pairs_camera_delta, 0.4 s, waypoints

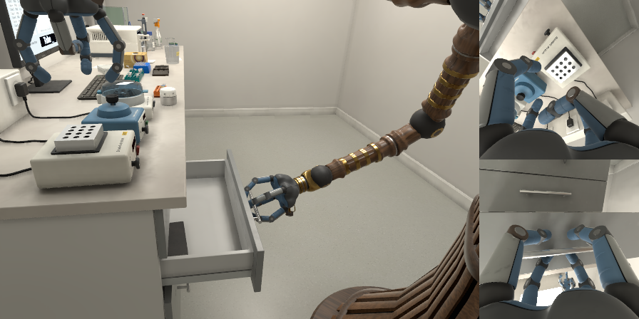R 34 153 1055, -91 32 -24, 15 -30 -94, 49, tips 0 -34 179, 35 0 179, 0 35 179, -31 0 177. L -321 -171 621, -4 88 47, 19 46 -86, 15, tips 0 -35 122, 60 0 179, 0 -69 179, -60 0 178. Camera 640, 3 -89 -45

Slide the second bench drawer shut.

R: position x=-94 y=+3 z=-15 rotation rx=-0.2 ry=+7.2 rz=+3.1 grip=+1 thumb thumb_x=+0 thumb_y=+0 thumb_z=+0 index index_x=+0 index_y=+0 index_z=+0 middle middle_x=+0 middle_y=+0 middle_z=+1 ring ring_x=-16 ring_y=-4 ring_z=+6 | L: position x=+0 y=+0 z=+0 rotation rx=-0.1 ry=+0.1 rz=-0.2 grip=+1 thumb thumb_x=+0 thumb_y=+0 thumb_z=+0 index index_x=+0 index_y=+0 index_z=+0 middle middle_x=+0 middle_y=+0 middle_z=+0 ring ring_x=-1 ring_y=+0 ring_z=+1
